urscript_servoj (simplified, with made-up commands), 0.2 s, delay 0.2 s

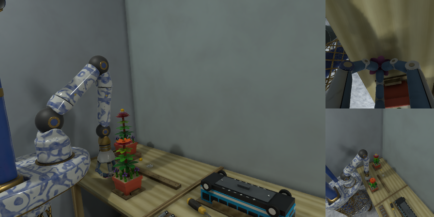R joints 14 43 3 144 15 -8 31, 304 -50 41, 0 0 -100, 53 -85 0, 9, tips 0 -13 132, 11 7 132, -10 6 131. Torso joints 578. Base. Camera -500 -929 599, 83 53 -18, 53 -85 -6
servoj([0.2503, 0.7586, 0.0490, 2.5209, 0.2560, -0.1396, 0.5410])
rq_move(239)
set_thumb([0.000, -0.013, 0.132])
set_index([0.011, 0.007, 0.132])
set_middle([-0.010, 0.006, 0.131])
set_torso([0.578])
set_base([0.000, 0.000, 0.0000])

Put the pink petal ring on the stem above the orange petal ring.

servoj([0.0601, 0.4226, -0.1253, 2.5167, 0.2642, 0.2071, 0.5675])
rq_move(255)
set_thumb([0.000, -0.004, 0.126])
set_index([-0.001, -0.001, 0.122])
set_middle([0.001, 0.000, 0.123])
